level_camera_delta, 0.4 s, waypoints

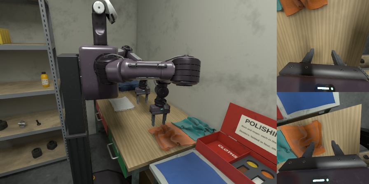R 135 470 749, 0 100 0, -96 0 -28, 58. L 44 470 1057, -1 100 0, -96 -1 -28, 60. Base. Camera 1441, 1 34 94, 100 -3 0

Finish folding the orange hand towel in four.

R587515507500494500497 L585515452500493500497 B500500500
